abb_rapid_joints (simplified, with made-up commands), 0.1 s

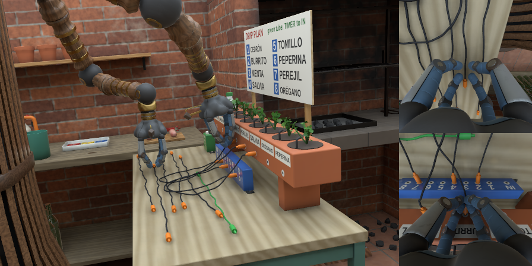R joints 15 66 -111 78 53 -62 33, 711 30 124, 25 0 -97, 68 71 18, 6, tips 0 -16 183, 12 -4 181, 6 10 180, -9 -5 179. L joints 73 39 -127 108 31 -83 103, 430 152 42, 0 0 -100, -70 -72 0, 27, tips 0 23 179, 23 0 179, 0 -23 179, -23 0 179. Torso joints 643. Base. Camera 402 -1271 434, 15 97 -20, 98 -17 -9
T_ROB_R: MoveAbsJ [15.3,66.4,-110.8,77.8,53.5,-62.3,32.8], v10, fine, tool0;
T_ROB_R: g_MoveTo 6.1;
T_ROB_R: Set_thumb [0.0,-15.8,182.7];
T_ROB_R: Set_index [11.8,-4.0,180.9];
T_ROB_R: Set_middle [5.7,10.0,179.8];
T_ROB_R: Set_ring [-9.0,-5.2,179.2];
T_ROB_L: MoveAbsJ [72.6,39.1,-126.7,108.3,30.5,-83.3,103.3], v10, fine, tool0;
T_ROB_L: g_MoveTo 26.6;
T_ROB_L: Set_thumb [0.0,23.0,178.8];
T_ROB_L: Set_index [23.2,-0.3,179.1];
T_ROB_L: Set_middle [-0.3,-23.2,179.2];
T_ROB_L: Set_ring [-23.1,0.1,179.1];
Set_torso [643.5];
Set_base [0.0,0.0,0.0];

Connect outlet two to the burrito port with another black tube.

T_ROB_R: MoveAbsJ [15.6,66.5,-110.8,78.3,52.5,-62.2,33.3], v60, fine, tool0;
T_ROB_R: g_MoveTo 0.0;
T_ROB_R: Set_thumb [0.0,-5.5,177.5];
T_ROB_R: Set_index [3.0,-1.8,176.0];
T_ROB_R: Set_middle [-1.6,3.6,176.4];
T_ROB_R: Set_ring [-3.2,2.7,175.9];
T_ROB_L: g_MoveTo 26.5;
T_ROB_L: Set_thumb [0.0,23.4,179.6];
T_ROB_L: Set_index [23.1,-0.3,179.1];
T_ROB_L: Set_middle [-0.2,-23.5,179.2];
T_ROB_L: Set_ring [-23.0,0.2,179.1];
